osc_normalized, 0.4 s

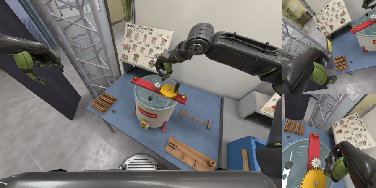R 476 -105 1091, 0 -1 -100, 87 50 -1, 7, tips 18 31 106, 18 61 108, 6 45 63, -11 43 56, -22 42 51. L 357 303 1192, -1 0 -100, -96 27 1, 33, tips 15 -14 124, 15 -80 125, 6 -44 74, -10 -40 66, -21 -39 59. Base. Camera 99 2 1396, 64 0 -77, 0 -100 0

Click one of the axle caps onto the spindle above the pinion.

[-0.001, 0.037, -0.169, 0.006, -0.006, -0.021, 1.00, 0.000, 0.000, 0.000, 0.000, 0.000, 0.000, 0.000, 0.000, 0.000, 0.000, 0.000, 0.000, 0.000, 0.000, 0.000, 0.000, -0.008, -0.002, 0.000, 0.000, 0.000, 0.33, 0.000, 0.000, 0.000, 0.000, 0.000, 0.000, 0.000, 0.000, 0.000, 0.000, 0.000, 0.000, 0.000, 0.000, 0.000, 0.000, 0.000, 0.000]
